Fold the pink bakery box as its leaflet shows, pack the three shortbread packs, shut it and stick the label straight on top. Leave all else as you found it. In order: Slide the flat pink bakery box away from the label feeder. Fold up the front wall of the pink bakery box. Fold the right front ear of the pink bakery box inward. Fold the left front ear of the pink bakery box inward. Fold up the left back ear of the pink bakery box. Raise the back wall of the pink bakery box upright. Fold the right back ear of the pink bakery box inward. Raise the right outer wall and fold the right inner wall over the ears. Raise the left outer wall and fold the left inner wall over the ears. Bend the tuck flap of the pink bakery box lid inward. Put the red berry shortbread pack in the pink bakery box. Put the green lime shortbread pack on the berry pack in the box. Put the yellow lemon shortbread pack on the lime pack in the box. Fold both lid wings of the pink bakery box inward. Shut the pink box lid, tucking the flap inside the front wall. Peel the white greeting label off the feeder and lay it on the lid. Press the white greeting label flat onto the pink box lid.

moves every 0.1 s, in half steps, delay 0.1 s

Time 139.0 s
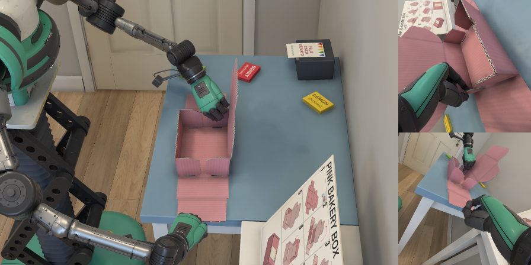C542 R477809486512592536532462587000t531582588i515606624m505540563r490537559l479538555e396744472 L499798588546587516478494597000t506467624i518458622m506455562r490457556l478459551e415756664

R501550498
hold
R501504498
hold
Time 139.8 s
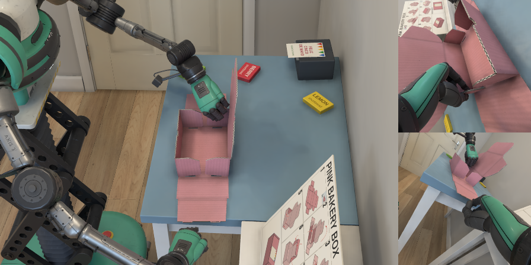C542 R477818488514590542531455584000t531582588i515606624m505540563r490537559l479538555e402747478 L499798588546587516478494597000t506467624i518458622m506455562r490457556l478459551e415755664

R503486521514500493500
R503470515508500497500
R504462514
R504456522e460494473
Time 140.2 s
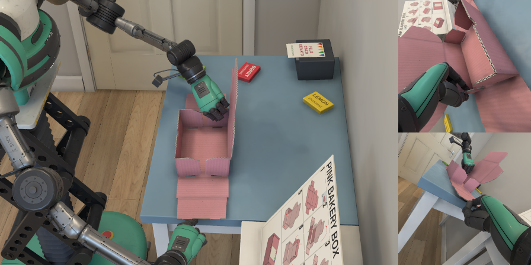C542 R477815493518585549529448580000t531582588i515605624m505540563r490537559l479538555e397749477 L499798588546587516478494597000t506467624i518458622m506455562r490457556l478459551e415755664

R509452529501498498500
R518444531503486500500
R529436530502474501500
R534432537499474502500
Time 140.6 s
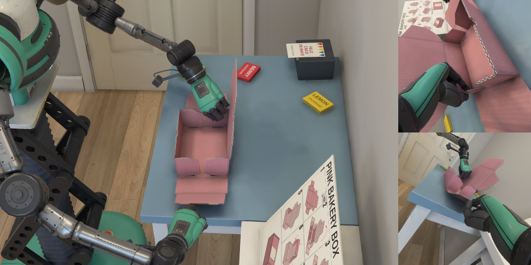C542 R479804498515585551524447581000t531582588i515605624m505540563r490537559l479538555e398746474 L499798588546587516478494597000t506467624i518458622m506455562r490457556l478459551e415755664

R530438545496482502500
R527444555493488502500
R525450556493490502500 Lt511467486i504518488
R519468540494494500500
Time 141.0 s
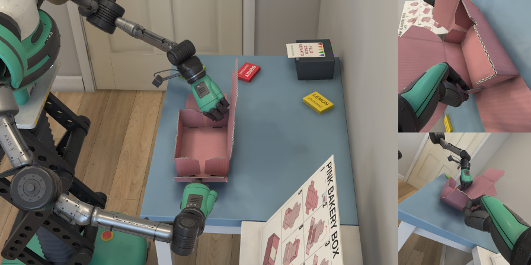C542 R484792507508587549514450585000t531582588i515605624m505540563r490537559l479538555e402743475 L499798588546587516478493597000t506467624i518458622m506455562r490457556l478459551e415755664

hold
R504500501500500500500
L500514500
R501502498
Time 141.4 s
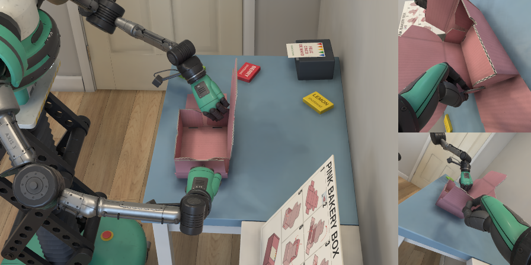C542 R486789511507588548513452587000t531582588i515605624m505540563r490537559l479538555e403743475 L499798588546587516478494597000t506466624i518458621m506455562r490457556l478459551e415755664

hold
hold
hold
L499516502
L497516500
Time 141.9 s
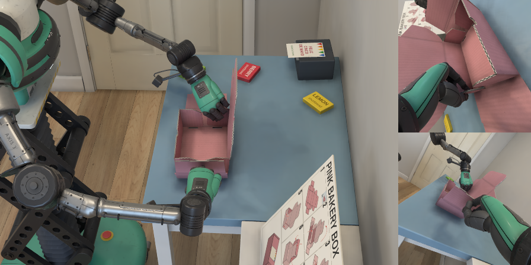C542 R486789511507587548513451587000t531582588i515605624m505540563r490537559l479538555e403743475 L499798588546587516478494597000t506466624i518458621m506455562r490457556l478459551e415755664

hold
L500516500
L500516500
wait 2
Rt500499501i501502499
Rt499489515i502502499m500498512r500498504
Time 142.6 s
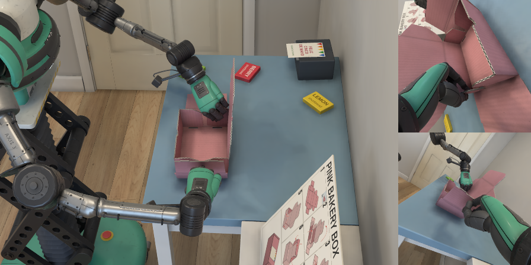C542 R486789511507587548513451586000t531581588i515605624m505540563r490537559l479538555e403743475 L499798588546587516478494597000t506466624i518458621m506455562r490457556l478459551e415755664

Rt495454537i503502500m500510541r500499528l501496512
Rt490429536i502503499m499541557r498521555l499505539
Rt486421518i502503499m499565546r497564556l495538552
Rt488447501i502501500m500555521r498564534l494569533
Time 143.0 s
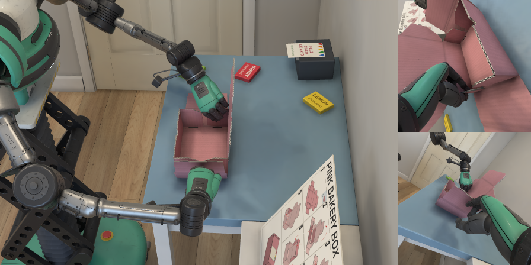C542 R486789511507587548513451586059t522516627i518605624m505575622r488557615l477543595e403743475 L499798588546587516478494597000t506466624i518458621m506455562r490457556l478459551e415755664

Rt493472496i503501500m499529503l496557510
Ri503501500m500511500r500516498l496532494
Rt499496499m499506499r500510498l499510496
Rm500505500l499505497
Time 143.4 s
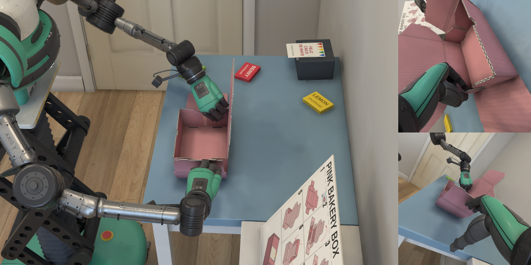C542 R486789511507587548513451587096t516488623i521605624m504605626r488603622l472602603e403743475 L499798588546587516478494597000t506466624i518458621m506455562r490457556l478459551e415755664

Rm500504499
Rm500503499
R501496508t500504501i500495501m500495499r500495500l500496502
R500490524499498502500m500494500l500495503e495496493
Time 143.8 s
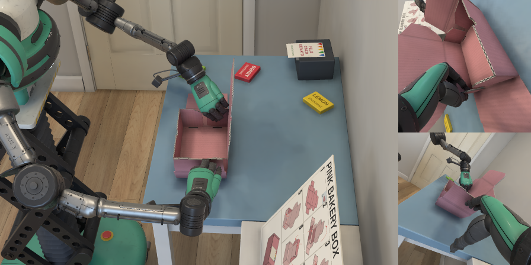C542 R485789511507587548513451587096t515489623i521604625m504606625r488605622l473600604e402743475 L499798588546587516478494597000t506466624i518458621m506455562r490457556l478459551e415755664

R497484540497496503500t500504501i500495501m500494500r500495500l500495503
R496480547496496502500t500506500i500494500m500494500r500495500l500495502
R497480550496496502500t499506500m500495500r500495500
R501482551494496500500t499505500i500496500m500495500r500495500l500495502
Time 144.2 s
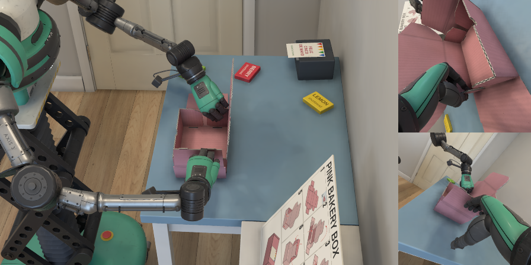C542 R484785520505589546511454588085t515497624i521596625m504596625r488598621l473591609e401743474 L499798588546587516478494597000t506466624i518458622m506455562r490457556l478459551e415756664

R502486552493494502500t500505500i500495500m500495500r500495500l499495501
R505486552492494501500t500505500i500495500m500495500r500495500
R507490553492496501500t500505500i500496500m500495500r500495500l500497500
R507494553492496501500t500505500i500495500m500495500r500495500l500497499
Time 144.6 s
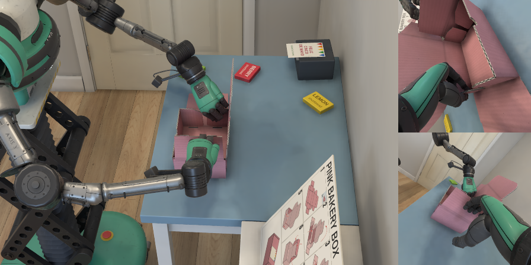C542 R485782530503591541508459591073t515502624i521591625m504590625r488592621l472586610e404743475 L499798588546587516478494597000t506466624i518458622m506455562r490457556l478459551e415756664

R507502553493496502500t500505500i500495500m500495500r500495500l500497500
R506508548492496501500t500505500i500495500m500495500r500495500l500496500
R506516545492496501500t500505500i500495500m500495500r500495500l500495500
R507524541489498501500t500505500i500495500m500495500r500495500
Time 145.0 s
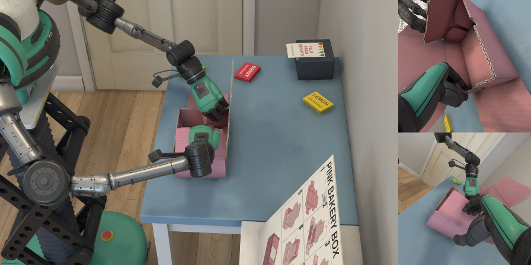C542 R485783540501593536506464593059t515508624i521581625m504583625r488586621l473580609e407744479 L499798588547587516478494597000t506466624i518458622m506455562r490457556l478459551e415756664

R505530534489498501500t500505500i500495500m500495500r500495500l500496500e517500514
R505534525486498501500t500505500i500495500m500496500r500495500l500496500
R503532515480498501500t500505500i500495500m500496500r500495500l500495500
R501530508475500502500t500505500i500495500m500496500r500495500l500496500
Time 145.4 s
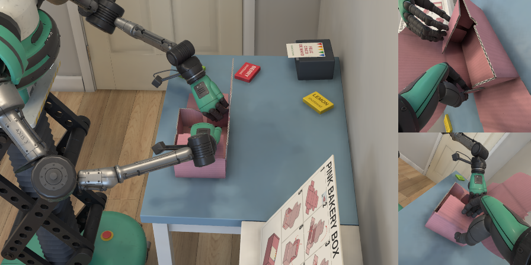C542 R486789545500597526504474596046t515514624i521574625m504577625r488579621l472575609e410744482 L499798588547587516478494597000t506466624i518458622m506455562r490457556l478459551e415756664

R499528504472500502500t500505500i500495500m500496500r500495500l500495500
R500528503469500502500t500505500i500495500m500496500r500495500l500495500
R502526501466500503500t500505500i500498500m500496500r500495500l500495500
R503524500465500501500t500505500i500502500m500496500r500495500l500495500
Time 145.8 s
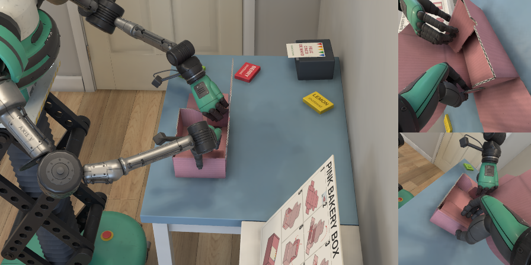C542 R485794546499600505505495600036t515520624i521569625m504571625r488573621l472569609e413742483 L499798588547587516478494597000t506466623i518458622m506455562r490457556l478459551e415756664

R501520498469500502500t500505500m500496500r500495500l500495500 L500516500
R503516497475500502500t500505500m500501501r500495500l500495500
R502516494482500500500t500505500r500495500l500495500
R502516494487500500500t500505500r500495500l500494500
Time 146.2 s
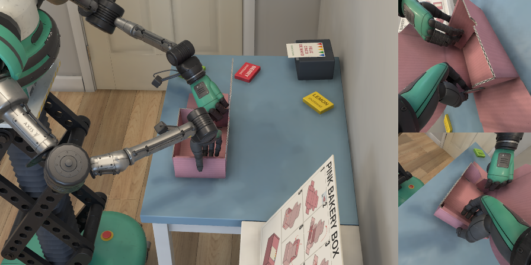C542 R485797545499599487505513599031t515526624i521572625m504571625r488567621l472562609e417740485 L499798588547587516478494597000t506466623i518458622m506455562r490457556l478459551e415756664

R501514493t500505500r500501500l500494500
R502512494t500505500l500494500
R504510493504500501500t500504500l500497500
R504510493510500501500t500504500l501500500
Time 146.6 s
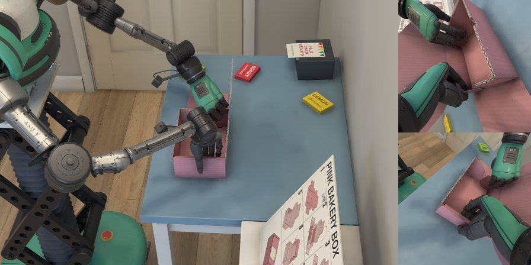C542 R485799544499599485504515599026t515531625i521572625m504572626r488568621l472557610e417741486 L499798588547587516478494597000t506466623i518457622m506455562r490457556l478459551e415756664

R502512491518502500500t500507498i500497499m500497499r500499500l501511500
R501514490524502500500t502520493i500489498m500493498r500498499
R502512489527502499500t504531485i500483496m501490497r500496499
R502512489527500499500t504532484i500482495m501490497r500495499
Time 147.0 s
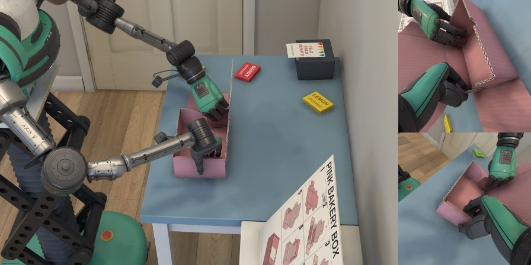C542 R485801543500600499505501600019t516536623i521570625m504570625r488568621l473567610e413743484 L499798588547587516478494597000t506466623i518457622m506455562r490457556l478459551e415756664

R502512491521500500500i499481494m500489496l499498499
R501510496t503529486r500494498
Rt503527487r500494498 L500518500
Rr500495499
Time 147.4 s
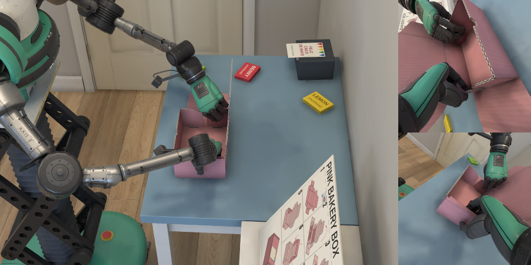C542 R485802541500600508505492600004t515544620i520563623m504563623r488564620l472565609e411744484 L499799588547587516478494597000t506466623i518457622m506455562r490457556l478459551e415756664

Ri500487496m501494499r500499500l500499500
Rr500499500 L499516502502502504500
Rr500498500
Rl500499500 L500516500
